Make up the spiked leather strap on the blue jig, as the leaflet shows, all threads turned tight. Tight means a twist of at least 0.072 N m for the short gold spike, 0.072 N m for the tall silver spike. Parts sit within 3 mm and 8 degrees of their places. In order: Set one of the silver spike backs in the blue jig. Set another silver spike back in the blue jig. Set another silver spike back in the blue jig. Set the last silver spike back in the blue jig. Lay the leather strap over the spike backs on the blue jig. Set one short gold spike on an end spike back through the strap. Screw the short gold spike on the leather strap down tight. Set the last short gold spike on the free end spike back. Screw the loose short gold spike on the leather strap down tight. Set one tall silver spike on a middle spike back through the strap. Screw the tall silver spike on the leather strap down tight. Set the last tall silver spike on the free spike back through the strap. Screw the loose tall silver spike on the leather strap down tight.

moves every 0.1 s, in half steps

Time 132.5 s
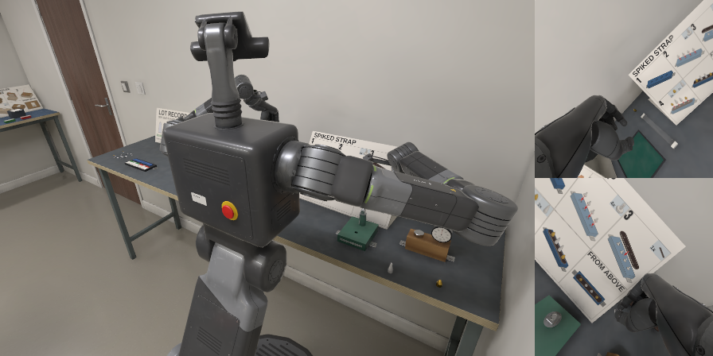C528 R603643474501600500541500591000t516536624i517551625m506544569r491541562l479539556e603594373 L499601550500600500422500437012t515472624i515434625m506456574r490460566l479461559e411590527

R472488510500486500500e503496512
R486494503500494500500e503492503
hold
hold
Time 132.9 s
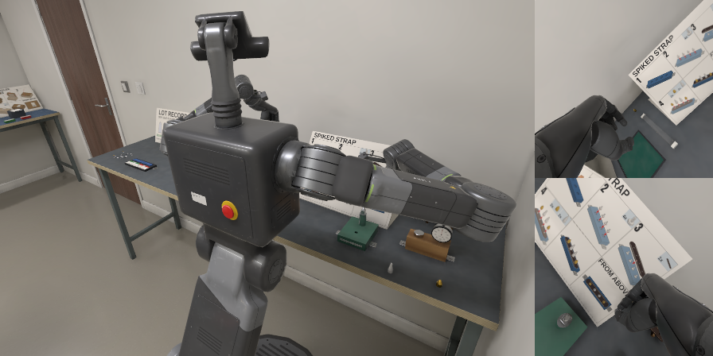C528 R599641476501600500535500594000t516536624i517551625m506544569r491541562l479539556e604593375 L499601550500600500422500437012t515472624i515434625m506456574r490460566l479461559e411589527

R500498498
hold
B500502502
B499509507
B497518515
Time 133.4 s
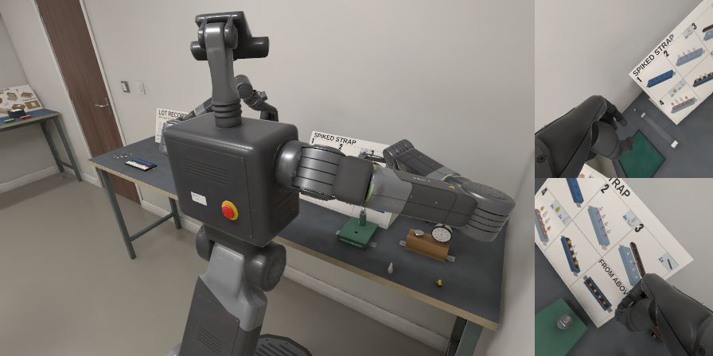C528 R598642477500600500535500594000t516536624i517551625m506544569r491541562l479539556e603593377 L498601550500600500423500436012t515472624i515434625m506456574r490460566l479461559e409589527

B495528524
B493536531
B492545538
B491552544
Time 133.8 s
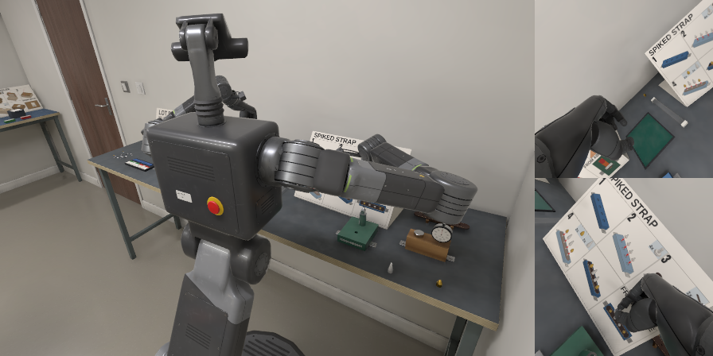C528 R579641494500600500526500596000t516536624i517551625m506544569r491541562l479539556e592593394 L472601558500600500429500430012t515472624i515434625m506456574r490460566l479461559e385589526

B489557548
B488560551
B488562553
B487564555
